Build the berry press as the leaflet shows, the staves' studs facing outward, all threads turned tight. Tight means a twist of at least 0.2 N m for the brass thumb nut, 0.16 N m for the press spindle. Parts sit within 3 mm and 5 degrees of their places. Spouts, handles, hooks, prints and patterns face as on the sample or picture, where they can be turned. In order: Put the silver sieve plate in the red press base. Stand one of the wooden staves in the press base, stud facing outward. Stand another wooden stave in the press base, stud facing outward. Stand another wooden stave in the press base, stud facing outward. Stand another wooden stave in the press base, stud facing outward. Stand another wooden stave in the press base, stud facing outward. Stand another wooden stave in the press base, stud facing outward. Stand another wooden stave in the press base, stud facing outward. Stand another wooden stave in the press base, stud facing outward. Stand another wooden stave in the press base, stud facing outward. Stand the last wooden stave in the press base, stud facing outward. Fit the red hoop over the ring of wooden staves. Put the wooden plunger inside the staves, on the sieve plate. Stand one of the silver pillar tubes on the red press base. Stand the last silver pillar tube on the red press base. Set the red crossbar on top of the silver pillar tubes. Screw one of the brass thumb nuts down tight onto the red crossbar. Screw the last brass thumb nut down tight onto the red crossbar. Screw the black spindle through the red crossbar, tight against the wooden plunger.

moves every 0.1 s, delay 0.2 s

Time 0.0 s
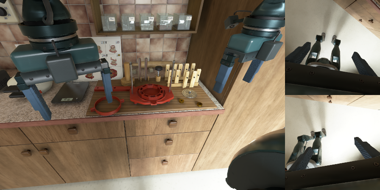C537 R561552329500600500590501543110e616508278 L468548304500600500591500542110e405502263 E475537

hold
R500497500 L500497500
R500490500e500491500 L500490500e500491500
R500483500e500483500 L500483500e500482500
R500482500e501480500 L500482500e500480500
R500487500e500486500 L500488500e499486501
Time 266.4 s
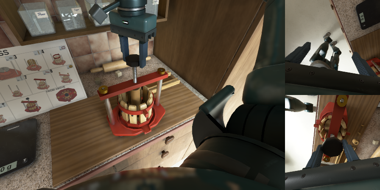C545 R494555340502600501431500572051e568503333 L406546239500600500522500598110e381520174 E462545

R498501498500522501500
R498501498500509501500
hold
hold
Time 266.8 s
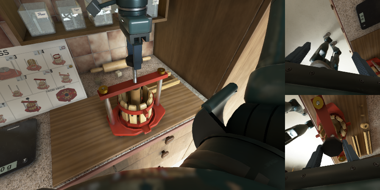C545 R494555340501600501469499595051e569501332 L406546239500600500522500598110e381520174 E462545

R499502498501500500513
hold
hold
R499500500500500501500
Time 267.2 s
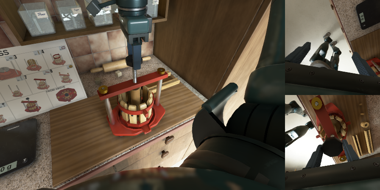C545 R494556340501600501470499595056e569501332 L406546239500600500522500598110e381520174 E462545

hold
R501499501500499500500
R502498501500495499500
R501498500500484499500
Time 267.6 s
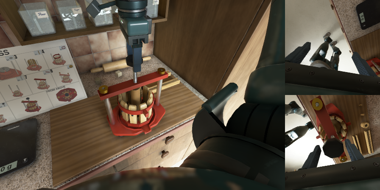C545 R493556340500600501470499595064e569501332 L406546239500600500522500598110e381520174 E462545

R501499500500471500500
R500500500500458500500
R500501500501449500500
R500500500501446500500e500507504
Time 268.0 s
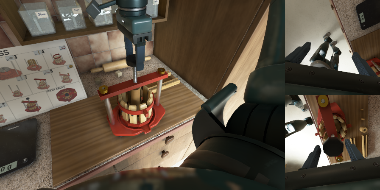C545 R494555340501600501443500582064e569503333 L406546239500600500522500598110e381520174 E462545

R500500500500445499500
R501500500500445499500
R500501501500445500500
R500500500501445500500e500506503
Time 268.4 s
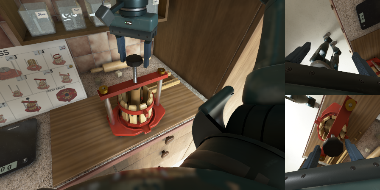C545 R494555340501600501402501518064e569507335 L406546239500600500522500598110e381520174 E462545

R500500500501445500500
R500500500501445499500
R500500500500445499500e499506503
R500500500500445500500
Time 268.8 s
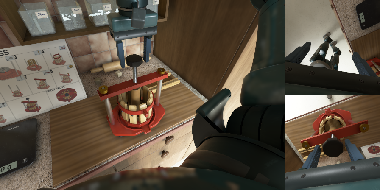C545 R494555340501600502419502442064e569510337 L406546239500600500522500598110e381520174 E462545

R500500500500445500500
R501500500500445499500e499505503
R500500501500445499500
R500500500500445500500
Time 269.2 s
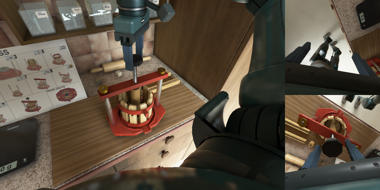C545 R494555340501600501485502401064e568512338 L406545239500600500522500598110e381520174 E462545

R500500500500445500500e500506502
R500500500501445500500
R500500500501445500500
R500500500500445499500e499503502
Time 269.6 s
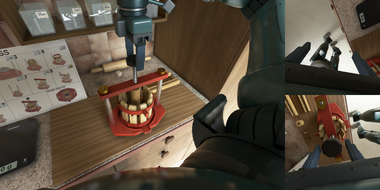C545 R494555340501600501560500420064e568515339 L406546239500600500522500598110e381520174 E462545

R500500500500445499500
R500500500500445499500
R500501500500445499500
R500500500500445500500e499505502
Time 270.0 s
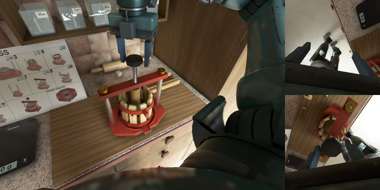C545 R494555340501600501599499487064e567517340 L406546239500600500522500598110e381520174 E462545

R500500500500445500500
R500500500501445500500
R500501500501446499500e499502501
R500500500500453499500
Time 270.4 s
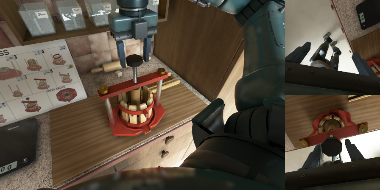C545 R494555340501600501578499562064e567520341 L406546239500600500522500598110e381520174 E462545

R500499500500462499500
R500500500500478500500
hold
hold
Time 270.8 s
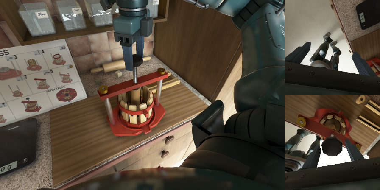C545 R494555340501600502527498596064e567521342 L406546239500600500522500598110e381520174 E462545

R501500500500500500497
hold
R500500500
R500500500500500500497
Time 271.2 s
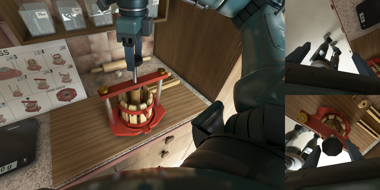C545 R494556340501600501525498597061e567521342 L406546239500600500522500598110e381520174 E462545

hold
R500500500500500500497
hold
R500500500500500500497
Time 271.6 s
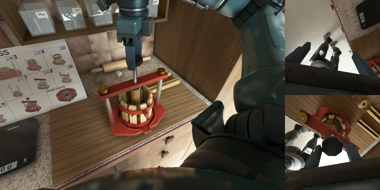C545 R494556340501600501525498597055e567521342 L406546239500600500522500598110e381520174 E462545

hold
R500500500500500500497
hold
R500500500500501500497
R500500500500503500500
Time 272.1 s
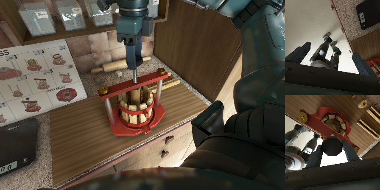C545 R494556340501600501524498597051e567521342 L406546239500600500522500598110e381520174 E462545

R500500500500515500500
R500500500500529500500
R500500500500543500500
R500500501500552501500e502493497
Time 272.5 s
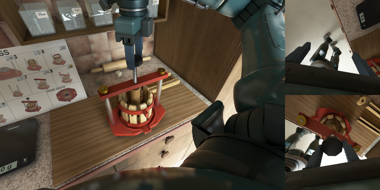C545 R494556340501600501544498590051e567520342 L406546239500600500522500598110e381520174 E462545

R500500501500556501500
R500500501500556501500
R501500502499557501500
R501500502499557501500e503494497
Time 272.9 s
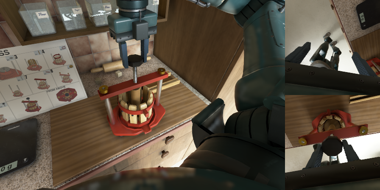C545 R494556339501600502594498533051e567518341 L406546239500600500522500598110e381520174 E462545

R502500502500557501500
R502500502500557501500
R502500502500557501500e503495497
R503500502501557501500
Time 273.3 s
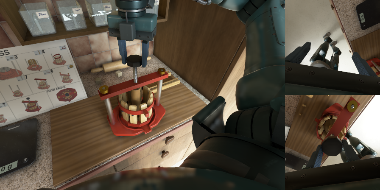C545 R494556339502600501589499454051e568516340 L406546239500600500522500598110e381520174 E462545

R503500502501556501500
R504500501501556501500e505494496
R504500501501557501500e505493495
R504500500501557500500e504493496
